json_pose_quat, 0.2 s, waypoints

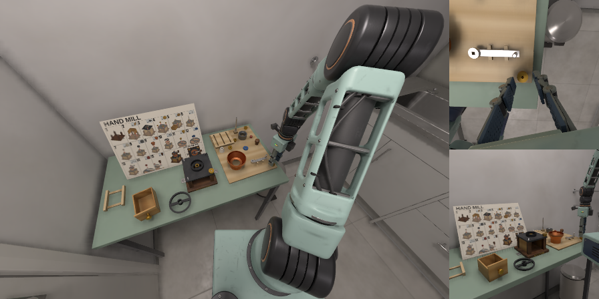R 453 -126 56, 1 0 -100, 60 -80 1, 39. Base. Camera -3 135 690, 64 0 -77, 0 -100 0
{"arm": {"position": [0.453, -0.126, 0.056], "rotation": [0.003, 0.948, 0.317, 0.003], "gripper": 0.039}, "base": [0.000, 0.000, 0.000]}

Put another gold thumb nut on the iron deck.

{"arm": {"position": [0.453, -0.125, 0.052]}}
